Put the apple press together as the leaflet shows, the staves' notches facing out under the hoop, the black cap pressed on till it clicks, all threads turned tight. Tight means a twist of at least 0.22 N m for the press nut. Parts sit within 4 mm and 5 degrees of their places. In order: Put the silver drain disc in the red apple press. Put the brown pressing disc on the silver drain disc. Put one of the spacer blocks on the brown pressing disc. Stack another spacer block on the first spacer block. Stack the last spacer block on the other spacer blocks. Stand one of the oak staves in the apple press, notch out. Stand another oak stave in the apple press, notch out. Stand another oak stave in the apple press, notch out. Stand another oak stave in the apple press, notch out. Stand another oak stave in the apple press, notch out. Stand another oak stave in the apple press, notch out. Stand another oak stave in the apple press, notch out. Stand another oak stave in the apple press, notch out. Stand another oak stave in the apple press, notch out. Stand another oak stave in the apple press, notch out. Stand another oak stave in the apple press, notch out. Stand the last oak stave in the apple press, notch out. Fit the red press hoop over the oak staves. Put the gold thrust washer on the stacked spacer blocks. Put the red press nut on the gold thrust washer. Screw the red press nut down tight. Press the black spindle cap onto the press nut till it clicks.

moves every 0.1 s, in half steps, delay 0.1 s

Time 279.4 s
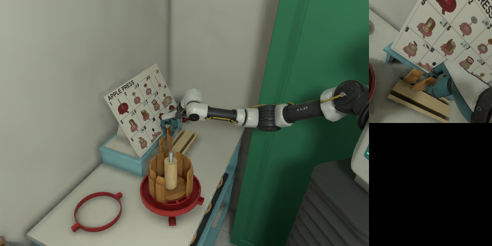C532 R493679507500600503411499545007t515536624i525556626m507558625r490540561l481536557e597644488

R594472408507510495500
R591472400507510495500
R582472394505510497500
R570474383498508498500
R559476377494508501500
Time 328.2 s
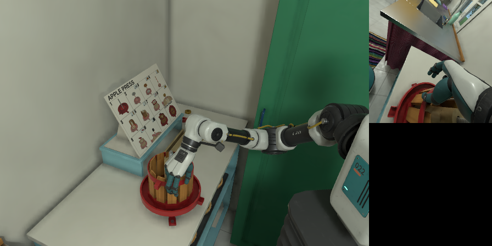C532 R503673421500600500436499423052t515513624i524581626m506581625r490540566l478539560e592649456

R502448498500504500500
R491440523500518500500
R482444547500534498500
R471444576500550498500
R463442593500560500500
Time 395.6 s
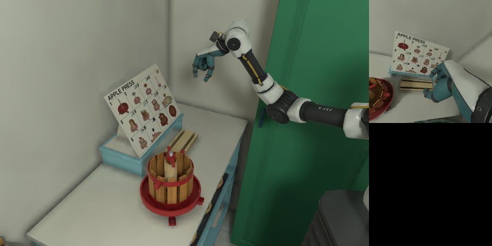C532 R523601506483598485433500574020t515524624i515574625m506543574r490540566l479539559e594613469

R541420592495510507500
R539424589495510507500
R533432578495510507500
R527448558497508505500
R519464538
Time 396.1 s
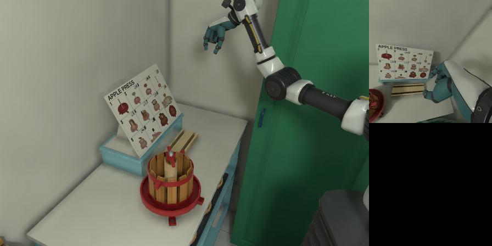C532 R532582529475595480439501579023t515521625i516573625m506543575r490540566l478539560e587589468

R511482518502502500500
hold
hold
hold
hold
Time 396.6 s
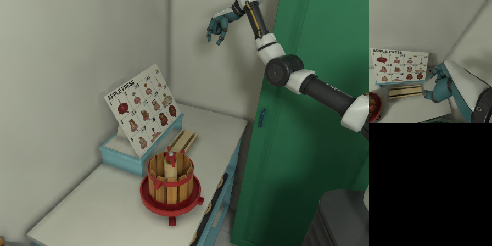C532 R534579533474595480440500580023t515521625i516573625m506543575r490540566l478539560e586584467

hold
hold
R499502494
hold
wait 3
B502495500
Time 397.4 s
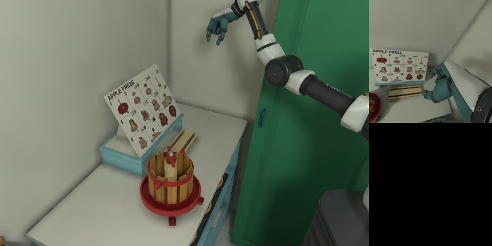C532 R533579532474595481440500580023t515521625i516573625m506543575r490540566l478539560e586584467

B507485501
B513473501
R493510505 B518462501
B522452502
B525445503
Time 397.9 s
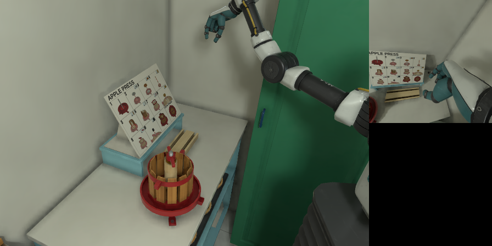C532 R529579545474595480440500580023t515521625i516573625m506543575r490540566l478539560e580585481

B528441503
B529439502
B529439502
B527441502
R517486465 B525447502
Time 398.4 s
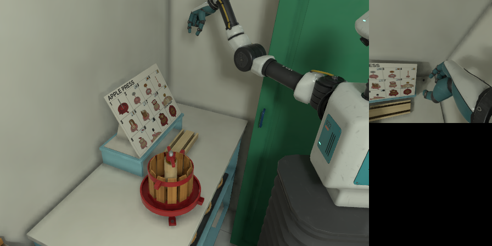C532 R513580578475595480439501579023t515521625i516573625m506543575r490540566l478539560e567587513

R513496474 B521455502
R509498484 B517464502
R511496484502502502500 B512474501
B507486501
hold
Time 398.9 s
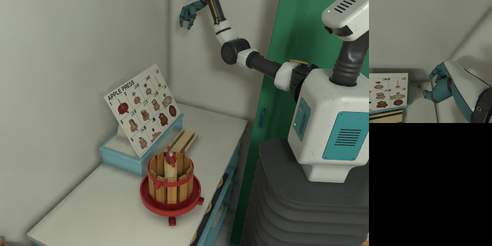C532 R504580594476595480439501579023t515521625i516573625m506543575r490540566l478539560e560588531

hold
hold
hold
R502512498498500502500
hold
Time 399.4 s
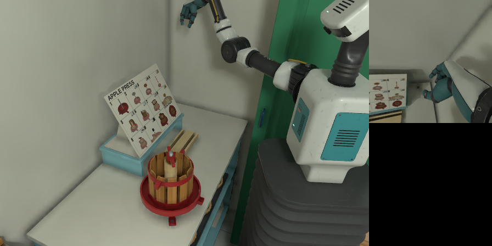C532 R506579594475595480439501579023t515521625i516573625m506543575r490540566l478539560e561588531

hold
R508502491
hold
hold
R510504492
